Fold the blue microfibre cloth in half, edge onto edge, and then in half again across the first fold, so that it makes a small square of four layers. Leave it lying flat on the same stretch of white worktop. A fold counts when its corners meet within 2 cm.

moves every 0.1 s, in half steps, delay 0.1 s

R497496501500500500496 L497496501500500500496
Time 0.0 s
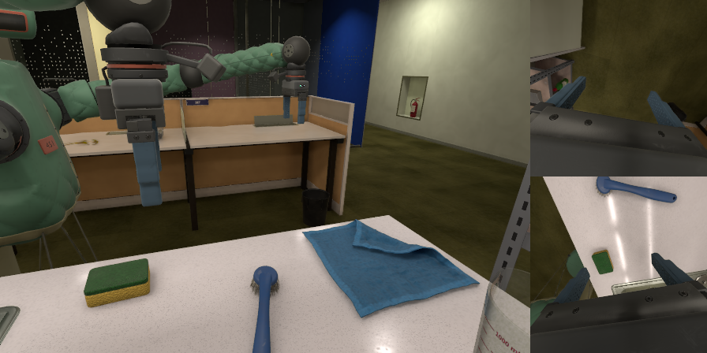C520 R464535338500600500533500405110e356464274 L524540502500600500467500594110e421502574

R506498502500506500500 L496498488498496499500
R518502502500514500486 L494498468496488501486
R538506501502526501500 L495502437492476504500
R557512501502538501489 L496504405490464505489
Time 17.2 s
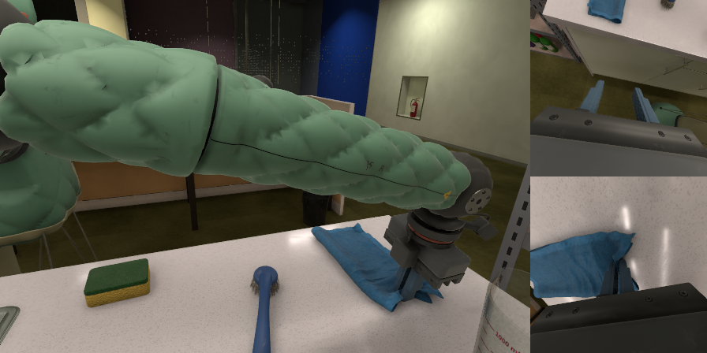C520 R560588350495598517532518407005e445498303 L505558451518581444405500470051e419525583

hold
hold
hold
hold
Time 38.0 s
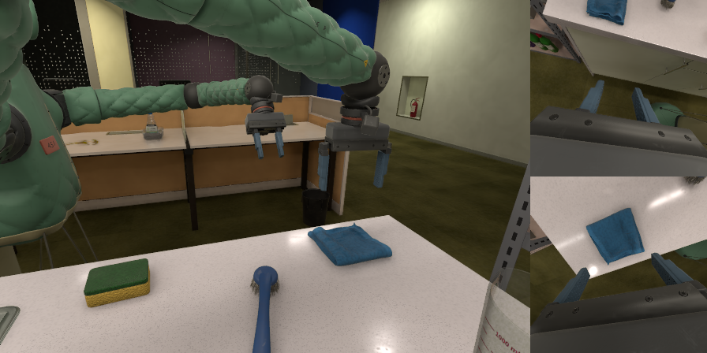C520 R545556390500600500401500484110e443468319 L505558451518581444405500470051e419525583

hold
hold
L497496501
hold
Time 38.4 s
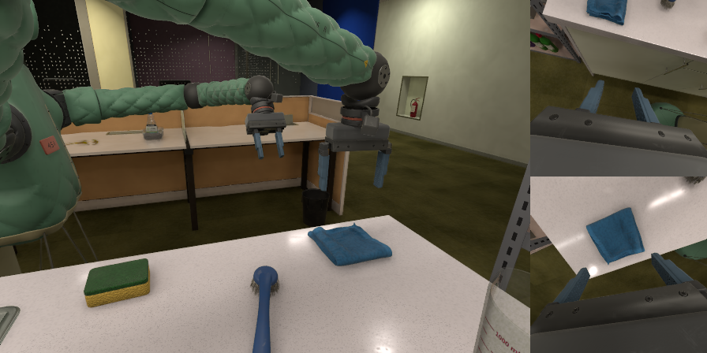C520 R545556390500600500401500484110e443468319 L505558451518581444405500470051e419525583

hold
hold
hold
hold
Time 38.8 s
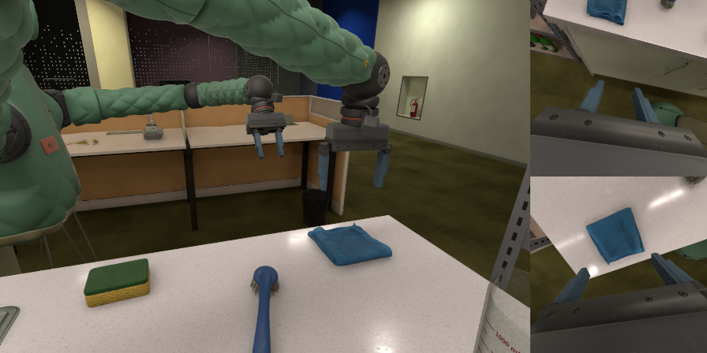C520 R545556390500600500401500484110e443468319 L505558451518581444405500470051e419525583

hold
hold
hold
hold
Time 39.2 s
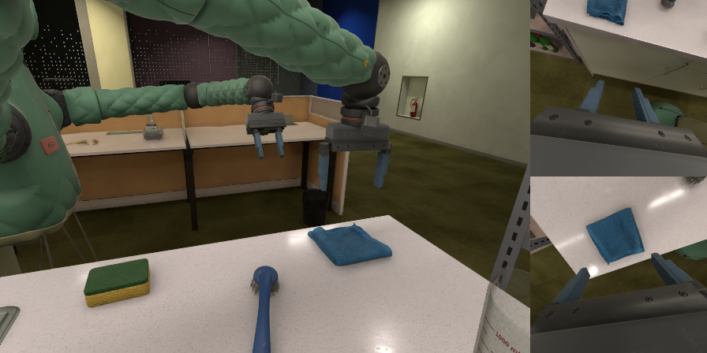C520 R545556390500600500401500484110e443468319 L505558451518581444405500470051e419525583

hold
hold
hold
hold
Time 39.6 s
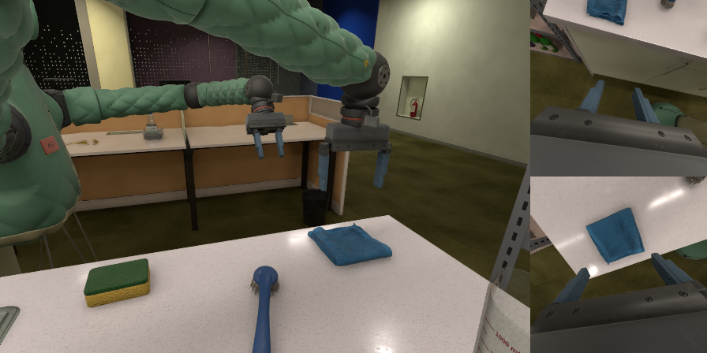C520 R545556390500600500401500484110e443468319 L505558451518581444405500470051e419525583

done
